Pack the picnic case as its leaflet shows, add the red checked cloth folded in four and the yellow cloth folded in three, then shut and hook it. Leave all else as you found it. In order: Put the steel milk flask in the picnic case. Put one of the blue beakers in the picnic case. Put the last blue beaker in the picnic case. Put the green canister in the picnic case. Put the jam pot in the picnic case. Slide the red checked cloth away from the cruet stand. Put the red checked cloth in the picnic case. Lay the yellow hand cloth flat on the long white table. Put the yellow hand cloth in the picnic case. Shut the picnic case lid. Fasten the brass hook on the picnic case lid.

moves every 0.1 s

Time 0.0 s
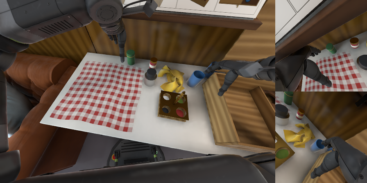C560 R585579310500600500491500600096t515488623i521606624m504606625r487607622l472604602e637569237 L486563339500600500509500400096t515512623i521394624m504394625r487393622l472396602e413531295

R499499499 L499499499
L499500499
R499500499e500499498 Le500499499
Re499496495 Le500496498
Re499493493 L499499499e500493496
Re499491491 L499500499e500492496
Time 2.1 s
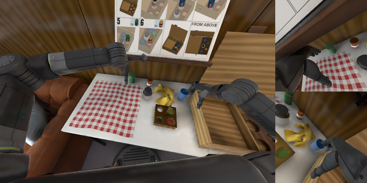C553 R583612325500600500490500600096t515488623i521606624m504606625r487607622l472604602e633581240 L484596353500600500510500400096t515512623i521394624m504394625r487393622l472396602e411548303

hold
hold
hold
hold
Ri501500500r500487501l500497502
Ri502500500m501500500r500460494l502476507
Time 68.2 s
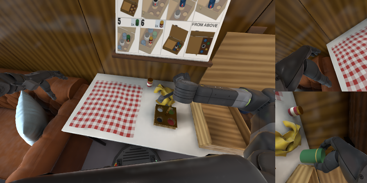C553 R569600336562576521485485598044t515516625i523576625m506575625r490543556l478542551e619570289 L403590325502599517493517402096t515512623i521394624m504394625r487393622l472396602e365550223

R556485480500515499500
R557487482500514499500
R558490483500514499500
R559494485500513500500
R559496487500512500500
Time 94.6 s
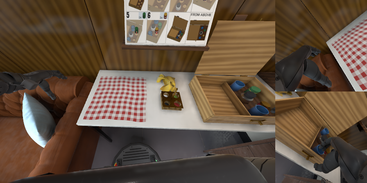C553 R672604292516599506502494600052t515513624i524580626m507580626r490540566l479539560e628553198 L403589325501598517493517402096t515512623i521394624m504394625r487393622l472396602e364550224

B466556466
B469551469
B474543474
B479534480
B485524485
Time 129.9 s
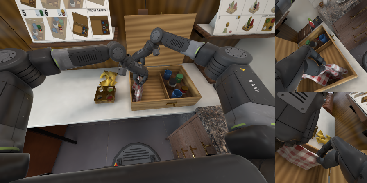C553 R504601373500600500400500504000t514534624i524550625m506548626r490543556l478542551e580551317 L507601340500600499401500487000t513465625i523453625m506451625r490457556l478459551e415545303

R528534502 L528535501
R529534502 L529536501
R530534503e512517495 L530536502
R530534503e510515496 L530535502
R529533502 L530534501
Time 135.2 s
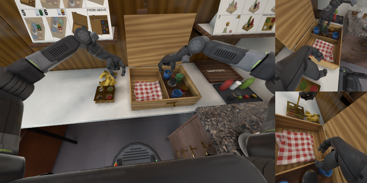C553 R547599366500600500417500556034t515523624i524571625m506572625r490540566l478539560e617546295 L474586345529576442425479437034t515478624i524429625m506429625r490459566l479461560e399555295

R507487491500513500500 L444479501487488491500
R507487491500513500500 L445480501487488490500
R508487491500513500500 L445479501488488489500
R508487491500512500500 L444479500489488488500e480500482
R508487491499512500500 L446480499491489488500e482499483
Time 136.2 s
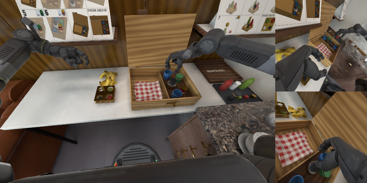C553 R553590360500600500441500581034t515523624i524571625m506572625r490540566l478539560e624541286 L432570346568543440442480421034t515478624i524429625m506429625r490459566l479461560e383557279

L499498499
L501498499
hold
hold
B500504500
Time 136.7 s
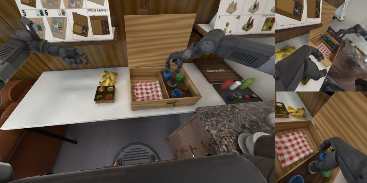C553 R553590360500600500441500581034t515523624i524571625m506572625r490540566l478539560e624541286 L432570345567543440442480421034t515478624i524429625m506429625r490459566l479461560e383556279

B500511500
R499498499 B499520500
B499528500
B498536500
B498543500
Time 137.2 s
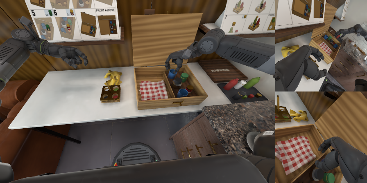C553 R553590360499600500441500581034t515523624i524571625m506572625r490540566l478539560e625541286 L432570345567543440442480421034t515478624i524429625m506429625r490459566l479461560e384556279

B498550500
B498555500
B497560501
B497565501
B497568500
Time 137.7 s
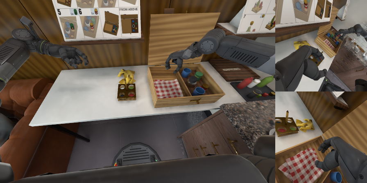C553 R553590360499600500441500581034t515523624i524571625m506572625r490540566l478539560e627541286 L432570345567543440442480421034t515478624i524429625m506429625r490459566l479461560e386556280

B497570500
B497571500
B497572501
B497571500
B497568500
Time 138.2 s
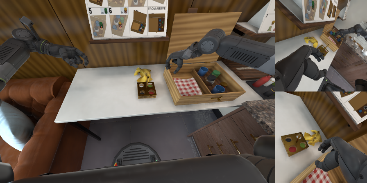C553 R553589360500600500441500581034t515523624i524571625m506572625r490540566l478539560e628541286 L432570346567543440442480421034t515478624i524429625m506429625r490459566l479461560e387556280

B498566500
L501499499 B498562501
B498558501
B497553500
B498547500
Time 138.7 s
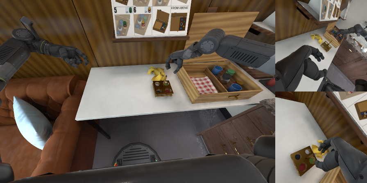C553 R554589360500600500441500581034t515523624i524571625m506572625r490540566l478539560e627541286 L432570346567542440442480421034t515478624i524429625m506429625r490459566l479461560e386556280

B498540500
B499533500
B499524500
B500516500
hold
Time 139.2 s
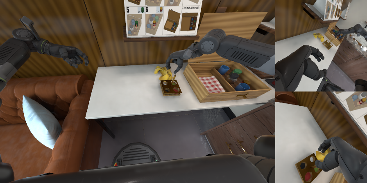C553 R554589360500600500441500581034t515523624i524571625m506572625r490540566l478539560e625541286 L433570346568542440442480421034t515478624i524429625m506429625r490459566l479461560e384556279

hold
hold
hold
hold
hold
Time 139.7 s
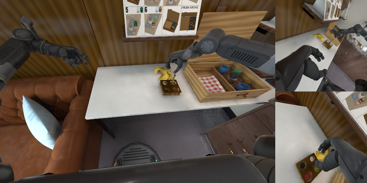C553 R553590360500600500441500581034t515523624i524571625m506572625r490540566l478539560e624541286 L432570346567543440442480421034t515478624i524429625m506429625r490459566l479461560e382556279

hold
hold
hold
R500503505
R499509512
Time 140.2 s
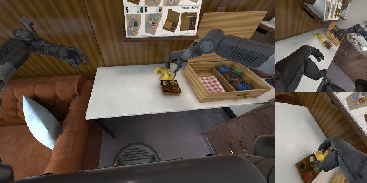C553 R553590361500600500441500581034t515523624i524571625m506572625r490540566l478539560e624541286 L432570346567543440442480421034t515478624i524429625m506429625r490459566l479461560e383556279

R497518523
R496525532
R496531539
R496533541
R496534540e473512527
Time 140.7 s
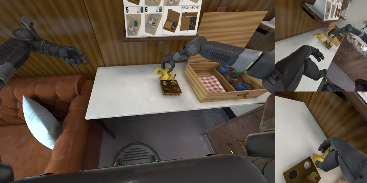C553 R551604378500600499441500581034t515523624i524571625m506572625r490540566l478539560e615546296 L432570346567543440442480421034t515478624i524429625m506429625r490459566l479461560e383556279

R496535537e471515527
R497536533
R498539530
R498538528
R498536525
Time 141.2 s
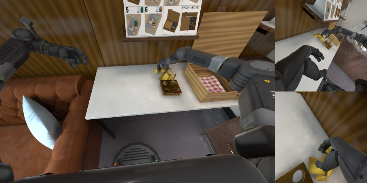C553 R550622394500600499441500581034t515523624i524571625m506572625r490540566l478539560e602555307 L432570345567543440442480421034t515478624i524429625m506429625r490459566l479461560e383556279

R498527519
R499519512
R500507506
hold
hold
hold
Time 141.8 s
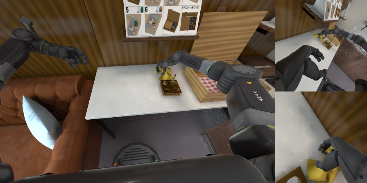C553 R549629398500600500441500581034t515523624i524571625m506572625r490540566l478539560e595562311 L432570345567543440442480421034t515478624i524429625m506429625r490459566l479461560e383556279

hold
R500504499
R500509499
R500517499
R501520499
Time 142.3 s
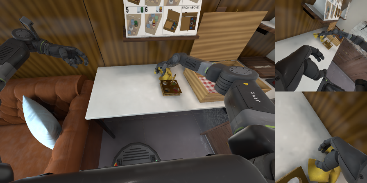C553 R549634399500600500441500581034t515523624i524571625m506572625r490540566l478539560e594564311 L432570345567543440442480421034t515478624i524429625m506429625r490459566l479461560e383556279

R501523499
R501520499
R500515499
R500508499
hold
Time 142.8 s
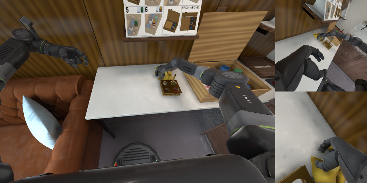C553 R549641399500600500441500581034t515522624i524571625m506572625r490540566l478539560e591569311 L432570345567543440442480421034t515478624i524429625m506429625r490459566l479461560e383556279

hold
hold
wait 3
Rt500505500i500495500m500495500
hold
Rt500505500i500495500m500495500
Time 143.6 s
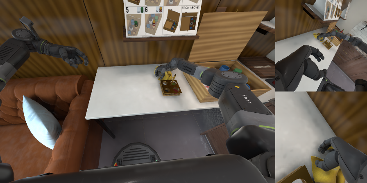C553 R549641399500600500441500581028t515525624i524568625m506568625r490540566l478539560e591569311 L432570345567543440442480421034t515478624i524429625m506429625r490459566l479461560e383556279

Rt500505500i500495500m500495500
Ri500495500m500495500
Rt500504500i500495500m500495500
Rt500505500i500495500m500495500
R501500498t500505500i500495500m500495500
